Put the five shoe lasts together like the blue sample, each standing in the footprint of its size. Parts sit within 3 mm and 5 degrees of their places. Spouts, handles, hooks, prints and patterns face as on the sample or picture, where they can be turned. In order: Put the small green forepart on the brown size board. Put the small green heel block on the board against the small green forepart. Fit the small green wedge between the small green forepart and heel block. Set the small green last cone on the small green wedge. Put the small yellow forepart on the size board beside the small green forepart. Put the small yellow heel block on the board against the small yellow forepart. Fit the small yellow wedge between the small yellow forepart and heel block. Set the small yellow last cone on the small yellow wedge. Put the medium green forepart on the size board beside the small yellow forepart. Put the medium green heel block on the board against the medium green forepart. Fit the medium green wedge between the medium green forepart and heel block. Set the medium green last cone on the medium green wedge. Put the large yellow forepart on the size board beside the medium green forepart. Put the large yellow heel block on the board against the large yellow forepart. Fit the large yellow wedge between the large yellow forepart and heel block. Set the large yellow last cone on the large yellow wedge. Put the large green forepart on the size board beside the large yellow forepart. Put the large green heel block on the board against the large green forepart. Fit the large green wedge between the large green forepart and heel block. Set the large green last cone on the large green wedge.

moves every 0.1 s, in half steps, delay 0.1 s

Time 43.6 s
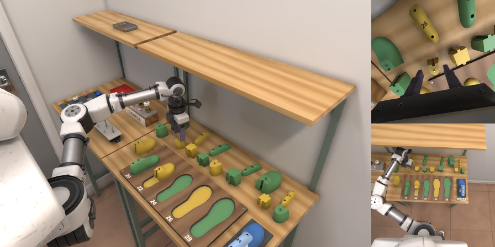C536 R482676470499600500545500411050e400625435

hold
R501510499500500500493
R501522499
R501532499
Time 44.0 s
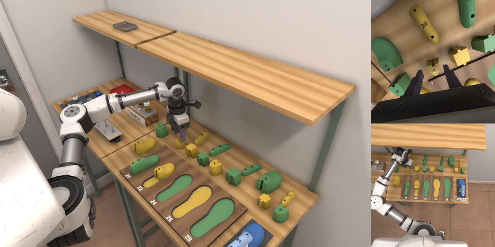C536 R482678469499600500545500411044e400626435

R501534499
R501534499
R500530500499500499493e499510501
R500520500
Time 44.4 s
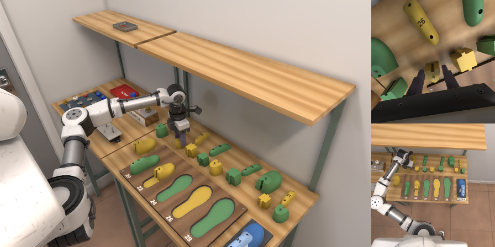C536 R483685469500600499545500411036e400629436

R499512501500500500493
hold
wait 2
R500504500500500500493
R500504500500500500504
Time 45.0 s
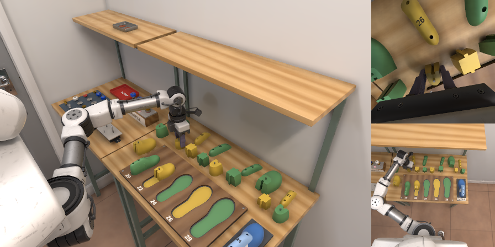C536 R483686469500600499545499411034e400630436

hold
R500496500
R497484497
R491468486
R481458468500496500500
R469452443500494500500e459466482
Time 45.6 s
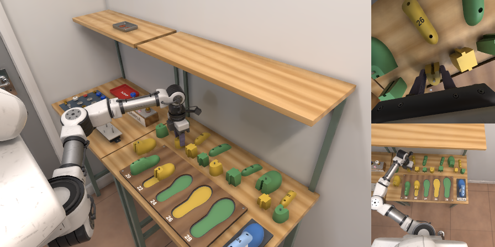C536 R482682467500600499545500411035e397627435

R459452422500490500500e443464476
R450450405499490501500e434466470
R446454398499488501500e433468466
R444462397499488501500e434468462
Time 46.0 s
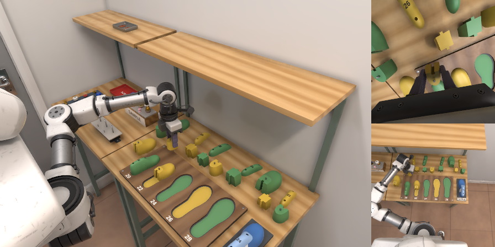C536 R473672451500600500551500414035e384620429

R444472397499488501500e436474460
R444484397499488501500e436484460
R444500399497490500500e438492460
R451520412497490500500
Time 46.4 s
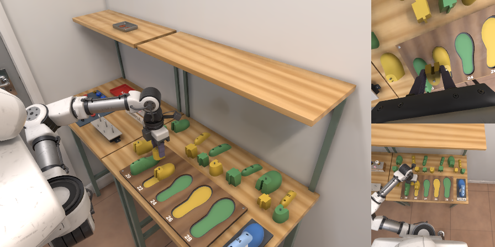C536 R462667430500600501558501419035e371616421

R460536429497492500500
R476552452499494501500
R485558475
R496548490e493514502
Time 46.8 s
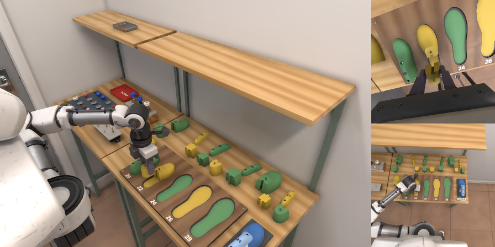C536 R455673418499600500562500422035e366618418

R499532499
R500514500
hold
hold
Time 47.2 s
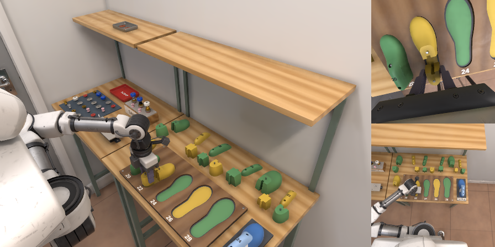C536 R455681417499600499562500422035e365621418

R500504500
R501508501
R501512501500500497500
R501512501501500499510
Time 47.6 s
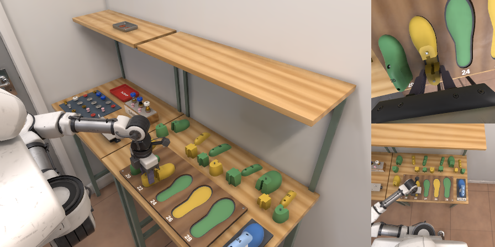C536 R455682417500600499562500422035e365622418

R500512500
R500510500500500500500
hold
hold
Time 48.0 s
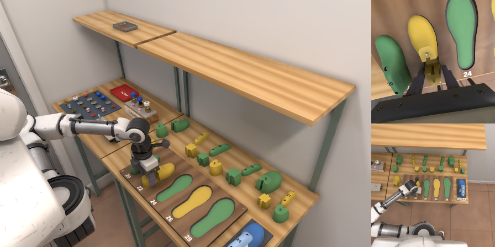C536 R455684417500600500562500422045e365623418

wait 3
R500486500
R500472500
R500460500
R500458500500500500505
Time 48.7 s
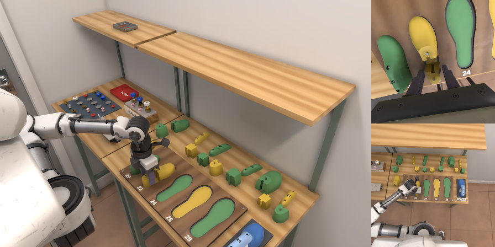C536 R455681417500600500562500422045e365621418

R507458498
R518464495e518474504
R542472488e546468519
R570480482e574468535
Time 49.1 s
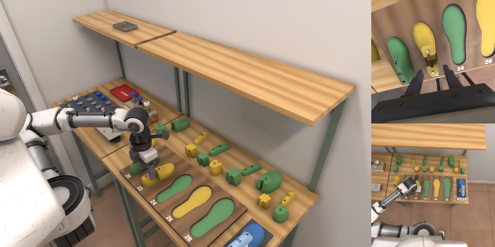C536 R456673417500600500562500422050e366618418

R600488474500502500500e607484556
R618494469e632506565
R628498465500502500500
R628502465500502500500
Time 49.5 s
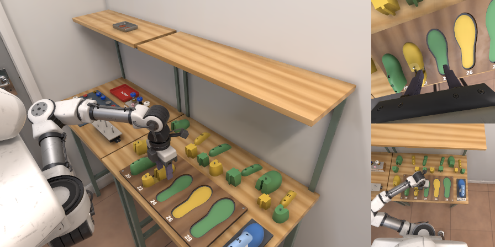C536 R478670411499600500562500421050e394615431

R629504463
R629506463499504499500e643510515
R629508466e643530510
R629512466
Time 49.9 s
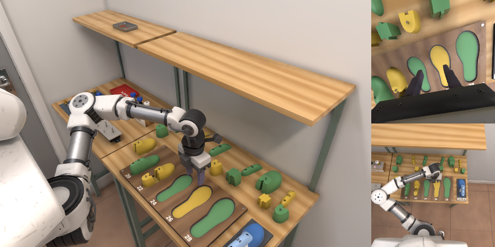C536 R504671404499600499560500420050e424616434

R629514466501502499500
R629514466
R629512466501502499500e624510461
R625512468e616510454
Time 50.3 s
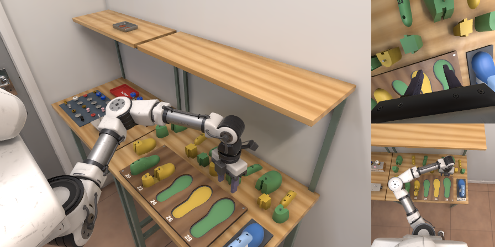C536 R530674397498600500559501419050e451619429

R611512474501504499500e598510453
R590512478e580514457
R559510487e547508471
R530508495e525506485
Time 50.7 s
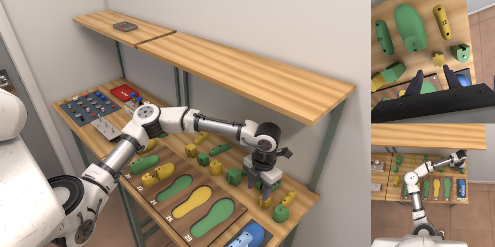C536 R551676391498600500558501418050e468621420

R510504501
hold
R501500501
hold
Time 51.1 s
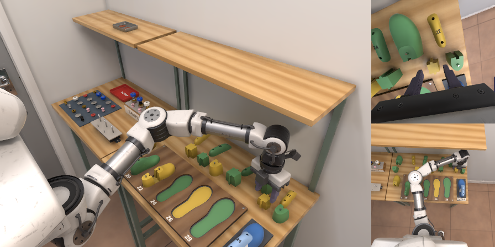C536 R554677391499600500558501418050e469622419

R500502500499500499493
R500520500
R499538501
R500542500
R500534500500500500493
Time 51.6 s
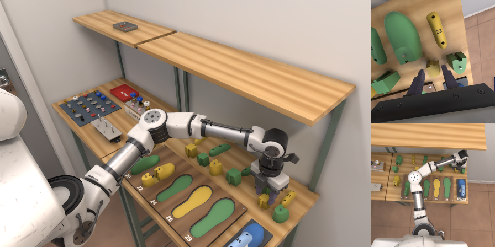C536 R554683391499600500558500418043e469625420

R500522500
R500512500500498500493
R500504500
R500504500
